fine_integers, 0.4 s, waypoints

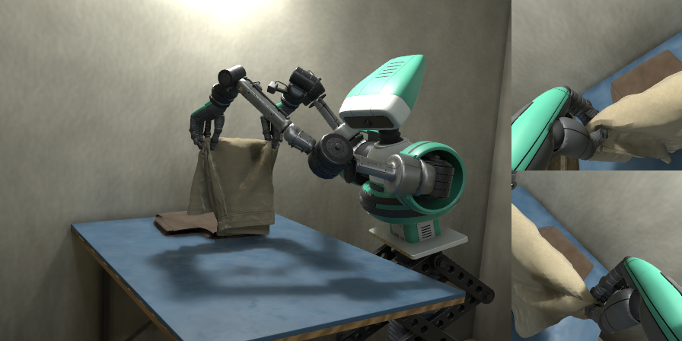R 448 -91 1089, 0 0 -100, 44 -90 0, 1, tips 16 33 124, 22 50 125, 4 50 126, -13 47 122, -27 49 109. L 646 -31 1087, 3 1 -100, -40 91 0, 1, tips 19 -42 122, 20 -60 126, 4 -56 125, -12 -51 122, -28 -52 110. Base. Camera 943 1517 1270, -27 -95 -15, -96 26 5
44793,-9085,108931,-30572,-7089,59,132,1573,3336,12404,2193,4965,12549,377,4969,12632,-1259,4653,12175,-2711,4866,10934,64612,-3052,108746,-6430,30463,144,90,1929,-4184,12185,2012,-5969,12620,408,-5579,12536,-1248,-5088,12197,-2799,-5201,10960,0,0,0

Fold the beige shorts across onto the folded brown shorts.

44752,-9095,108980,-30568,-7090,54,0,1922,6912,10676,1798,2783,11449,498,3737,11945,-1258,4723,12174,-2746,4940,10933,64583,-3058,108808,-6437,30461,143,0,2000,-6974,10683,1968,-3648,11628,475,-4547,12017,-1221,-5035,12133,-2793,-5197,10961,-1,5,-4
